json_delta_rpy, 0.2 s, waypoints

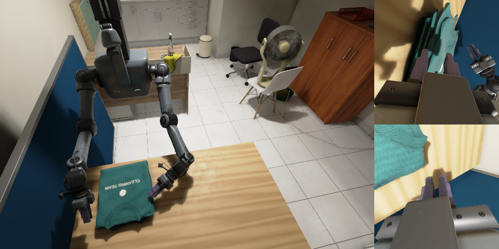R 827 -190 914, 58 2 -81, 81 4 58, 13. L 738 108 849, 44 -80 -41, 20 -36 91, 33. Base. Camera 1136 218 1838, -66 12 -75, 17 98 1

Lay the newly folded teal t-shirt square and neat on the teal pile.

{"right": {"position": {"x": -0.2, "y": -0.2, "z": -0.2}, "rotation": {"roll": -0.2, "pitch": -0.4, "yaw": 0.0}}, "left": {"position": {"x": 3.2, "y": -6.8, "z": -0.9}, "rotation": {"roll": 0.3, "pitch": 0.1, "yaw": 0.5}, "grip": 0.32}, "base": {"forward": -0.1, "left": 0.0, "turn_left": 0.0}}
